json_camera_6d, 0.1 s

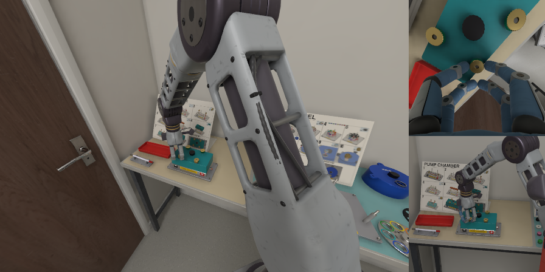R -132 95 667, 0 84 55, 30 52 -80, 24, tips 18 -20 146, 18 20 146, -18 8 144, -18 -7 144. Base. Head -18 33. Camera 541, 0 -84 -54
{"arm": {"position": [-0.132, 0.095, 0.667], "rotation": [0.955, -0.163, 0.249, 0.298, 0.523, -0.799], "gripper": 0.024, "thumb": [0.018, -0.020, 0.146], "index": [0.018, 0.020, 0.146], "middle": [-0.018, 0.008, 0.144], "ring": [-0.018, -0.007, 0.144]}, "base": [0.000, 0.000, 0.000], "head": [-0.319, 0.574]}

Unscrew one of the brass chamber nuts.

{"arm": {"position": [-0.132, 0.095, 0.668], "rotation": [0.970, -0.133, 0.203, 0.243, 0.531, -0.812], "gripper": 0.034, "thumb": [0.018, -0.024, 0.146], "index": [0.018, 0.024, 0.145], "middle": [-0.018, 0.019, 0.145], "ring": [-0.018, -0.019, 0.145]}, "base": [0.000, 0.000, 0.000], "head": [-0.316, 0.574]}
